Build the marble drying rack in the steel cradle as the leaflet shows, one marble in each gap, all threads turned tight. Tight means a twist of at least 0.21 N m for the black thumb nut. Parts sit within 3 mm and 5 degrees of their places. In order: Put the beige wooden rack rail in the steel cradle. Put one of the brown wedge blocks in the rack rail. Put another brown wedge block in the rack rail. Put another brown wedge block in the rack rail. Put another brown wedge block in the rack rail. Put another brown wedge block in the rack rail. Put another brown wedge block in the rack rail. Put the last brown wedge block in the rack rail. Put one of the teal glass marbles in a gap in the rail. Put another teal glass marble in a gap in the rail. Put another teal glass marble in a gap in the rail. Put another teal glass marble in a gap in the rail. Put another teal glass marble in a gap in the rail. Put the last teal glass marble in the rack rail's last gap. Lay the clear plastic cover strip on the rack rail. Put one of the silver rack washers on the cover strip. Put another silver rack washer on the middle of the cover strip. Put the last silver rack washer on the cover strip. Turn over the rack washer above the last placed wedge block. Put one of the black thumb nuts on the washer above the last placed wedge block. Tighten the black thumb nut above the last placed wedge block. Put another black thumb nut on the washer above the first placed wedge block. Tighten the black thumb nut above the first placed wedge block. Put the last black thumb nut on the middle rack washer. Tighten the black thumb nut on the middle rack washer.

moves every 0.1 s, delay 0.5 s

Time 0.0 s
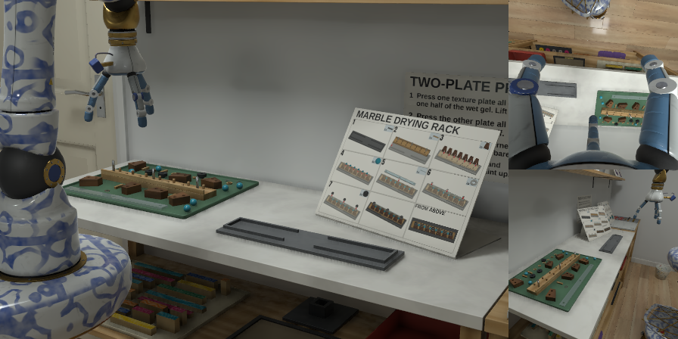C514 R432561626500600500447500585142t500418647i571541647m429541647e411484549

hold
B502502502
B507506508
B515512515
B522519523
B528525530
B533529535
B538534540
B541537544
B543539547
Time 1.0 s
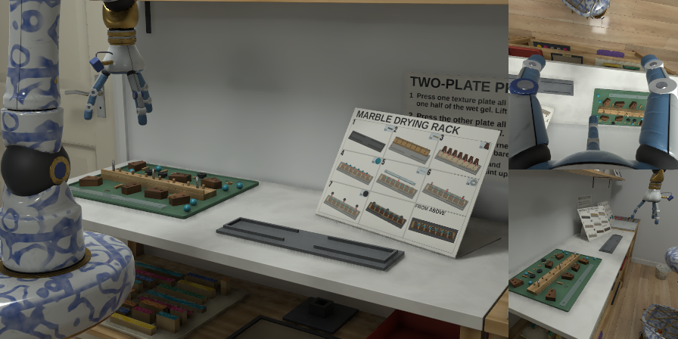C514 R429561638500600500443500582142t500418647i571541647m429541647e412484557

B544540548
B544540547
B542538546
B539535542
B535531537
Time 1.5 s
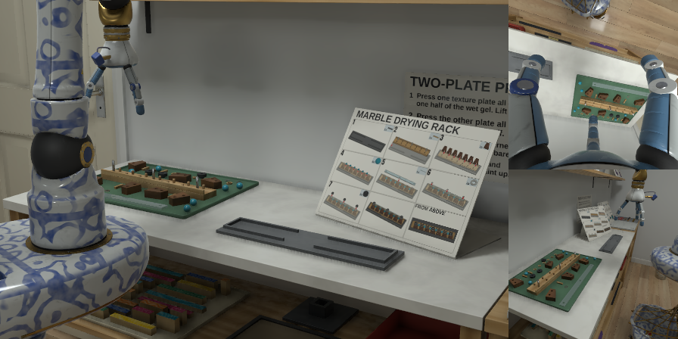C514 R419561666500600500432500573142t500418647i571541647m429541647e414484586

B530526532
B525521526
B518515518
B510509511
hold
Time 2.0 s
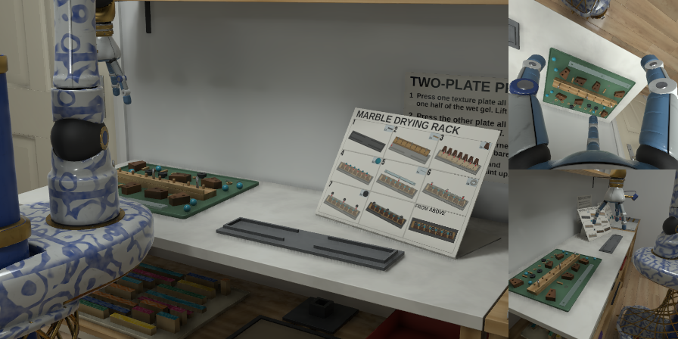C514 R403561697500600500421500561142t500418647i571541647m429541647e411484617

hold
hold
hold
hold
hold
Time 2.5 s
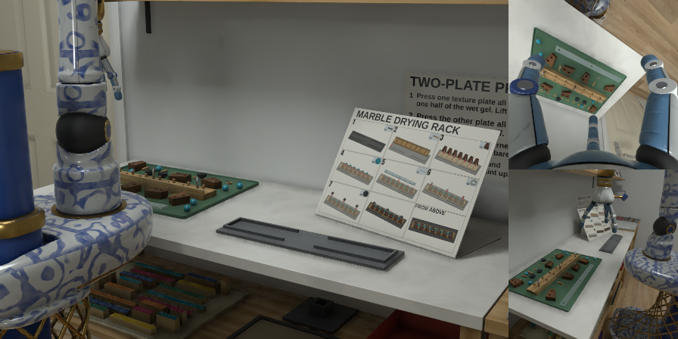C514 R396561708500600500417500556142t500418647i571541647m429541647e409484628

R504512507500494500500t500504500i496498500m504498500
R508525515499486501500t500510500i492495500m508495500
R513538524499479501500t500512500i490494500m510494500
R517547529500474501500t500510500i491495500m509495500
R518552531500472502500t500507500i491495500m509495500
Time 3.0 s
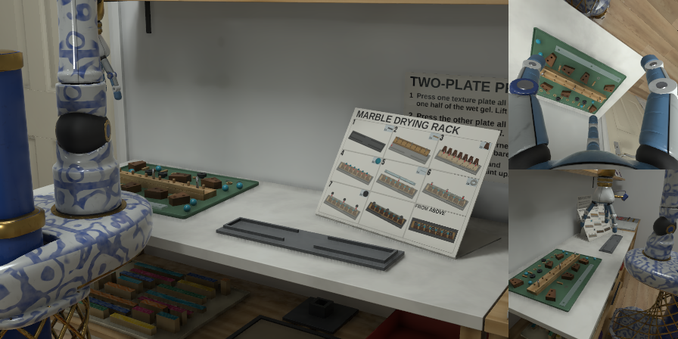C514 R396562708500600500416500555142t500418647i571541647m429541647e409484628

R518552532500471502500t500506500i491495500m509495500
R518552532500471502500t500505500i491495500m509495500
R518553532500471502500t500506500i497498500m503498500
R517551532501471502500t500507500i497498500m503498500
R517546532502471502500t500501500i498499500m502499500
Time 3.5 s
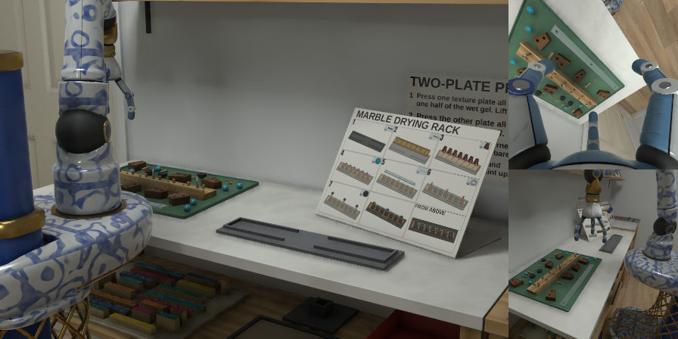C514 R404585722498600497401498514116t500433647i557533647m443533647e412489647

R518538533502470503500t500506500i485492499m515492499
R519528533501471503500t500500499i498499500m502499500
R518519533501471502500t500502500i499500500m501500500
R517513531502472502500t500501500i506503500m494503500
R515508525502477502500
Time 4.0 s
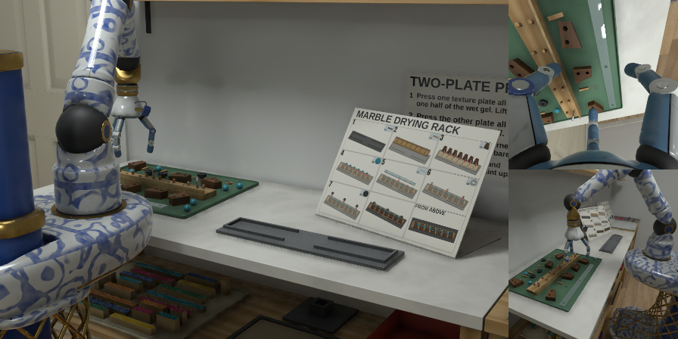C514 R414612739496600494408494460101t500440647i550529647m450529647e421505671

R511505519501483502500
R506502510501492501500
hold
R500499500501500500500
hold
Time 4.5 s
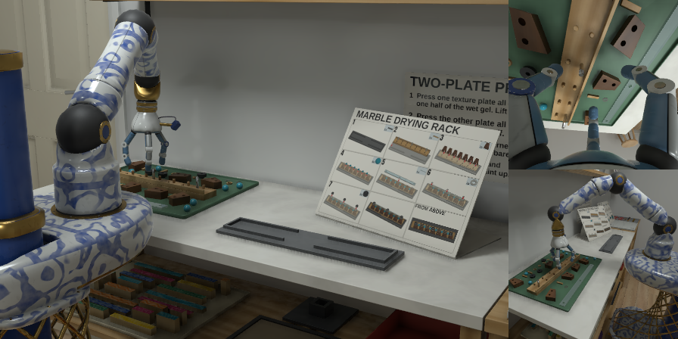C514 R422621754495600492438491422096t500444647i548528647m452528647e429523685

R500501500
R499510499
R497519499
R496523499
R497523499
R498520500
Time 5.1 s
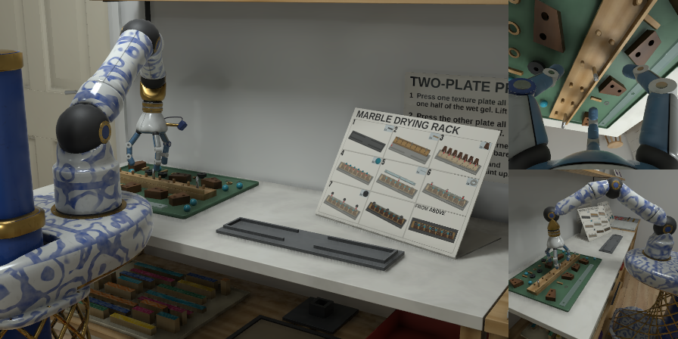C514 R423621756495600493442491419096t500444647i548528647m452528647e430526686

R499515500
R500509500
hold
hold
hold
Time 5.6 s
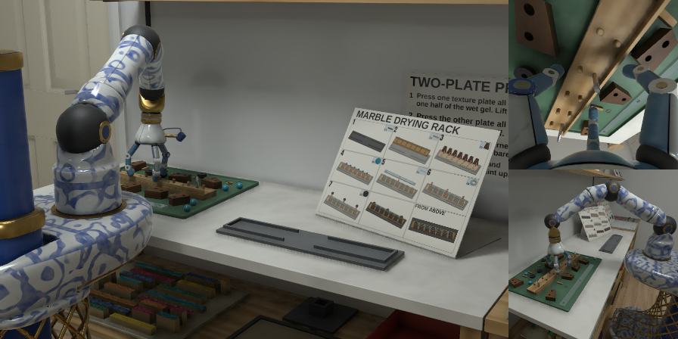C514 R422632756495600492442491419096t500444647i549528647m452528647e430531689

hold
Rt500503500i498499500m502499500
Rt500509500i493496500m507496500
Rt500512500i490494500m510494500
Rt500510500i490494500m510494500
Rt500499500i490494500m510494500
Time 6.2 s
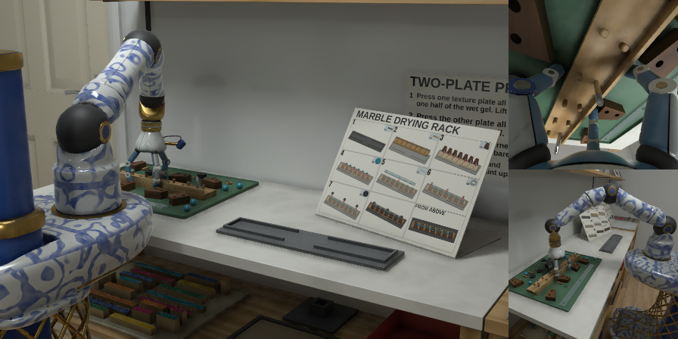C514 R422635756495600493442491419096t500444647i548528647m452528647e430532690

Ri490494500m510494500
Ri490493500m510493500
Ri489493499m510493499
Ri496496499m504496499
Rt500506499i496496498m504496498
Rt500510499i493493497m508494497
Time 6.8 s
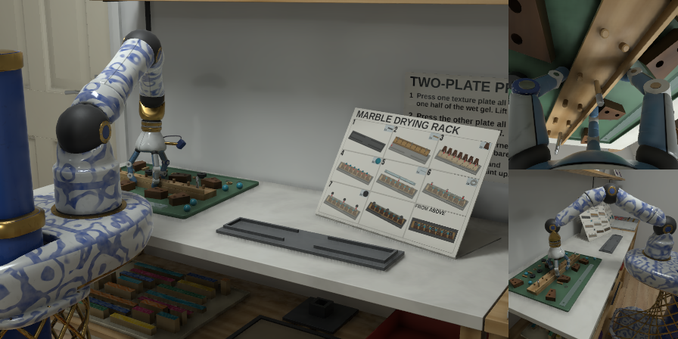C514 R422635756495600493442491419076t500450647i538523647m462523647e430532690

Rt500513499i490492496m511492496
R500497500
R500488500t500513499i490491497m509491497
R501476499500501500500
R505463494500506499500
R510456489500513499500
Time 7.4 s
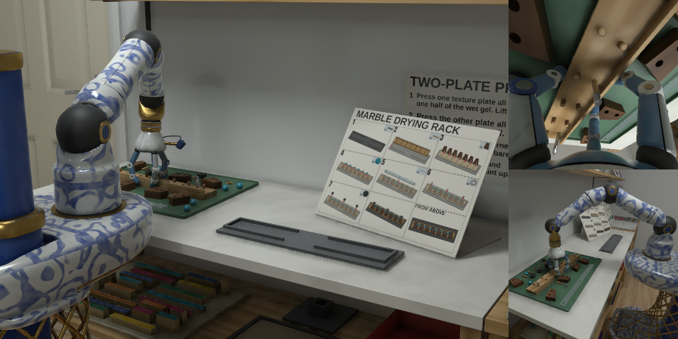C514 R422635756495600493442491419064t500449647i528520646m472520646e430532690

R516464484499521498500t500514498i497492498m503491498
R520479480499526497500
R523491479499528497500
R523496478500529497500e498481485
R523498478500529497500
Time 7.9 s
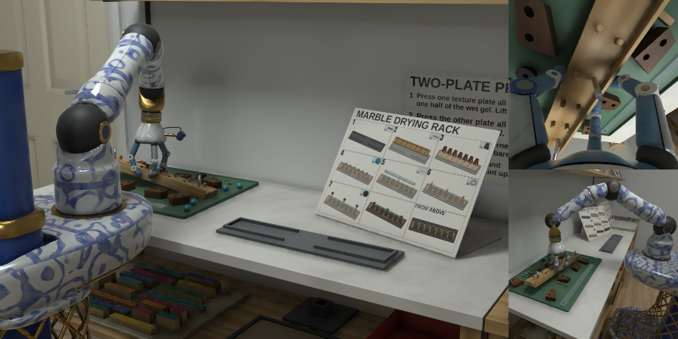C514 R423624754495600493437492423058t500448647i523519645m477519645e431523684

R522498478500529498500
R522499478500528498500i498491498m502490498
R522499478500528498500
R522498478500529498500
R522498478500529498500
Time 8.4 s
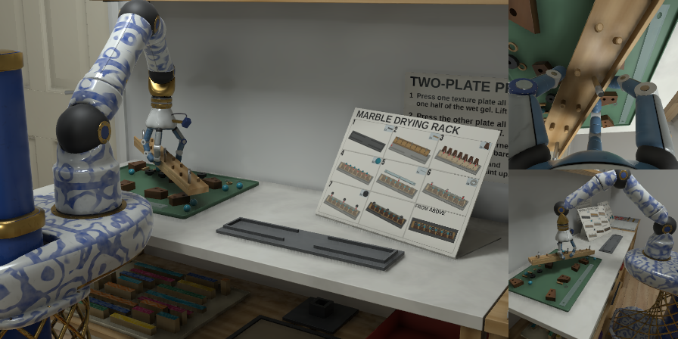C514 R434616744497600496407495463058t500448647i522518645m477519645e431511675

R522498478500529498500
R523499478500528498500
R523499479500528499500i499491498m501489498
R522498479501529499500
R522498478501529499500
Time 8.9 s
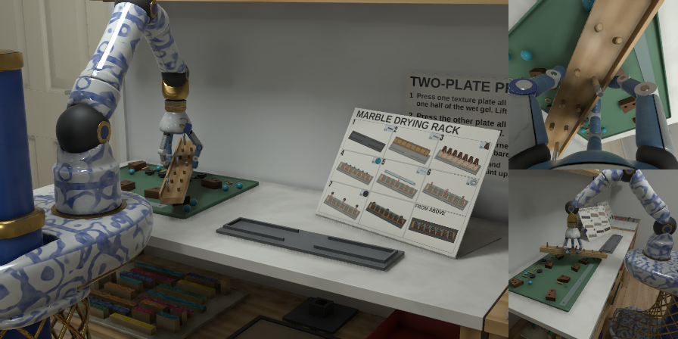C514 R446616732498600499401498517058t500448647i523518645m477519645e432505668

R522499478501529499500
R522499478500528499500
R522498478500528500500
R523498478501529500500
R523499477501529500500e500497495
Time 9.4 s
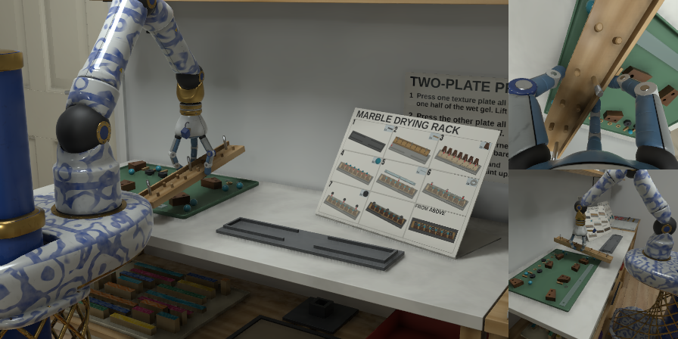C514 R460616719500600502428499570058t500447647i522518645m477518645e432500662

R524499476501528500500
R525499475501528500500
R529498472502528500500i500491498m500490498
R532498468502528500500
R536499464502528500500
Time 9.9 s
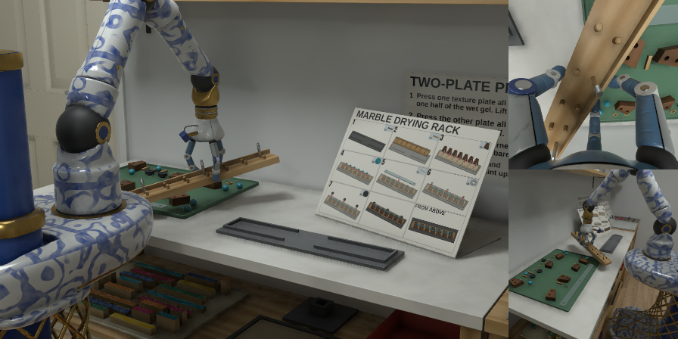C514 R473616707502600504476497597058t500447647i523517645m477518645e433498658

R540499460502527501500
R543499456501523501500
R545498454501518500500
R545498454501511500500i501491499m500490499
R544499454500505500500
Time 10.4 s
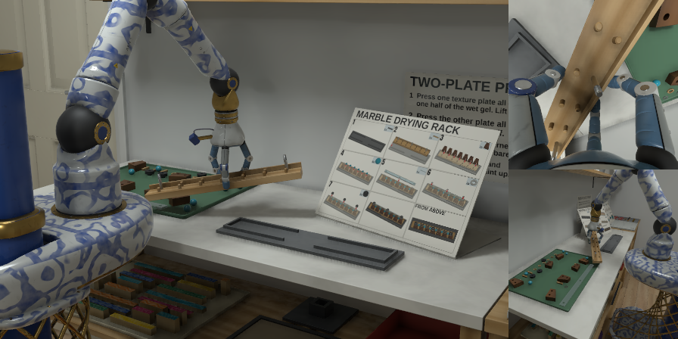C514 R487616693504600506523493597058t500447647i523517645m477517645e438497653

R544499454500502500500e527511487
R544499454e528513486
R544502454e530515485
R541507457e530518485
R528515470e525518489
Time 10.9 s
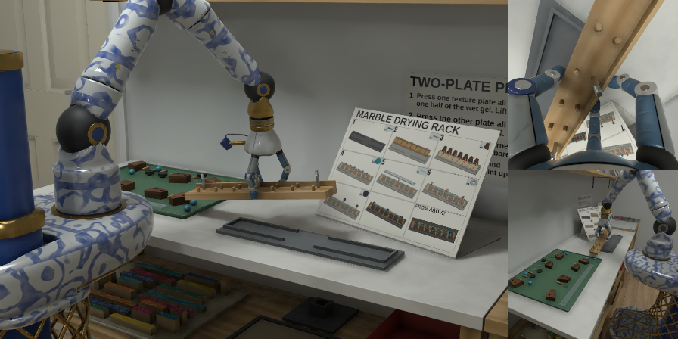C514 R511616669505600508554491584058t500447647i523517645m477517645e451500646

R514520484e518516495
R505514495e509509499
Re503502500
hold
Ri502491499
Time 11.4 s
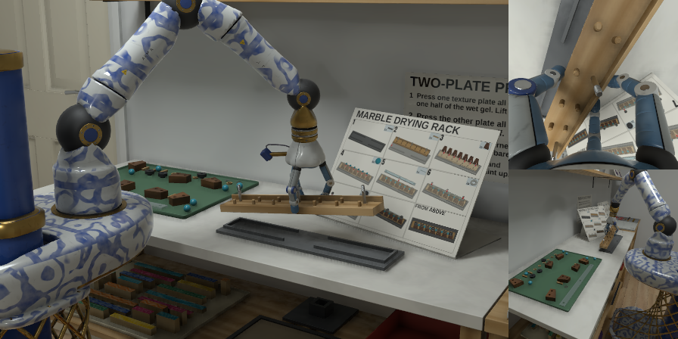C514 R534618645505600507555491583058t500447647i523517645m477517645e466509639

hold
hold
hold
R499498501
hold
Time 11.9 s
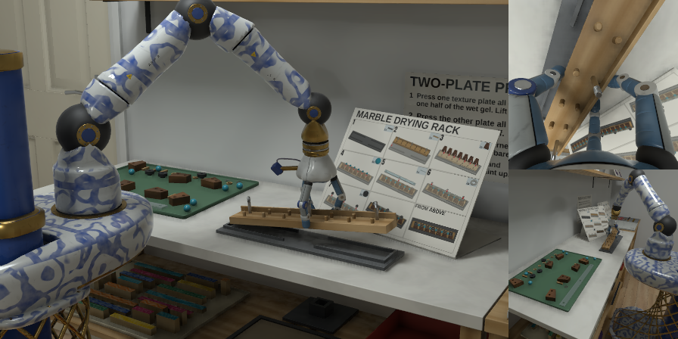C514 R536624643505600507555491583058t500447647i523517645m476517645e469511638

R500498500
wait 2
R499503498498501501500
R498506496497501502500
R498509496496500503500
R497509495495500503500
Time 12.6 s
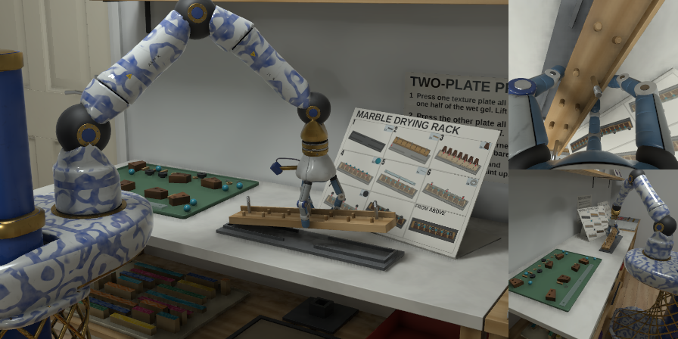C514 R536623643505600507555491583058t500447647i523517645m477517645e468511638

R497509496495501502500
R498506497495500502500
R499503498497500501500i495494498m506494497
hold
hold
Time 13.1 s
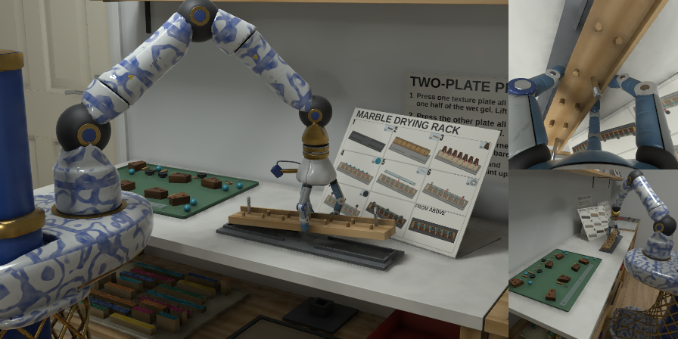C514 R535627641501600502556498583058t500447647i523517645m476517645e470514641

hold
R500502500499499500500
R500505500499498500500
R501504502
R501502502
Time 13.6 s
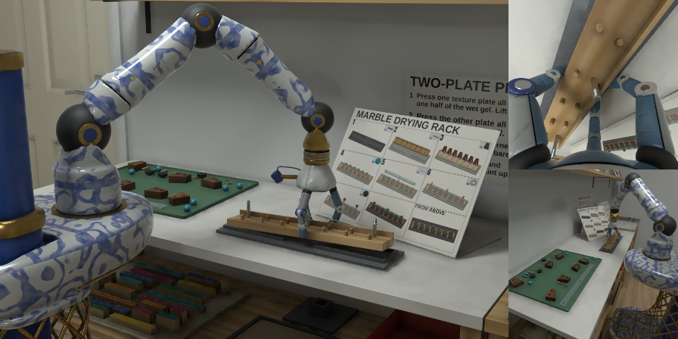C514 R534629640500600498556502583058t500448646i522518645m477518645e471516643

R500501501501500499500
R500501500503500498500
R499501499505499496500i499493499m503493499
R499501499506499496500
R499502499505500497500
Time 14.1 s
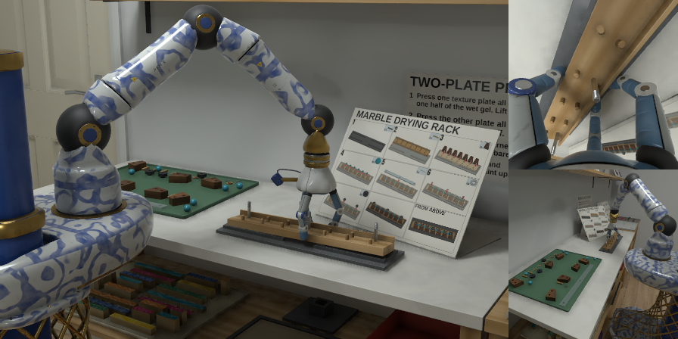C514 R535631640500600497555503584057t500448646i521518644m477518645e472517643

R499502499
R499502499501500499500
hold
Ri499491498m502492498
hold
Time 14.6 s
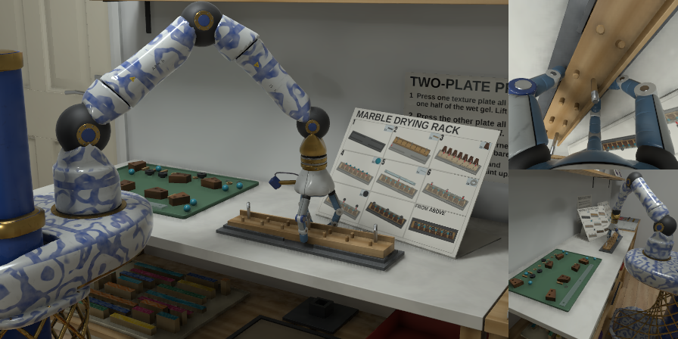C514 R534632640505600505554493584056t500448646i521518644m478518645e472514638

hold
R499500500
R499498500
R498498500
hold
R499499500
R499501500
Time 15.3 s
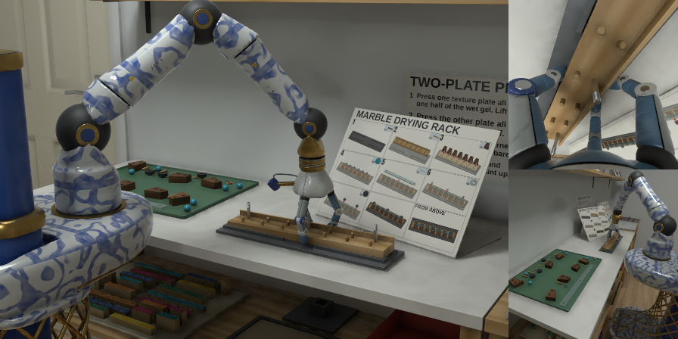C514 R534632640506600506554492584056t500448646i521519644m478518645e471513638

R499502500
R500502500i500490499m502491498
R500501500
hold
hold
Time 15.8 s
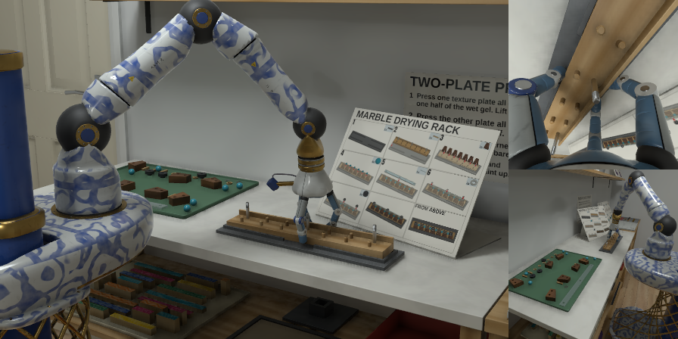C514 R534632640506600506554491583056t500448646i521518644m478518645e471513637

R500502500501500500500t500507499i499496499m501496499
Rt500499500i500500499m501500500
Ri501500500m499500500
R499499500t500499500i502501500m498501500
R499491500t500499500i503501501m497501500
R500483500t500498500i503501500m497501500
